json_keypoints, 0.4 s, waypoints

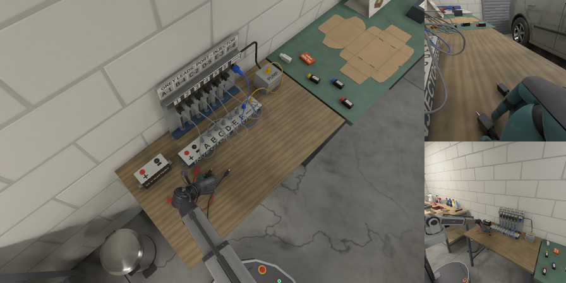R 700 -106 797, 55 -26 -79, -45 -89 -2, 10, tips 16 27 122, 15 71 123, 7 33 81, -8 29 73, -18 31 65. Base. Camera 362 40 1949, 38 -20 -90, -50 -87 -2
{"arm": {"points": [633.9, -74.3, 891.6, 706.9, -92.4, 797.0, 693.7, -118.9, 796.5], "thumb": [15.9, 27.4, 121.9], "index": [15.1, 70.8, 122.9], "middle": [6.9, 33.3, 80.8], "ring": [-8.4, 29.2, 73.3], "little": [-18.0, 31.1, 65.3]}, "base": [0.0, 0.0, 0.000]}

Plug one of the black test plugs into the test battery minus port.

{"arm": {"points": [667.5, -61.6, 899.1, 719.6, -100.9, 797.3, 696.3, -119.6, 797.0], "thumb": [15.5, 26.4, 122.0], "index": [15.1, 68.8, 122.9], "middle": [6.5, 36.0, 86.2], "ring": [-8.4, 30.8, 77.6], "little": [-18.1, 32.2, 70.4]}}
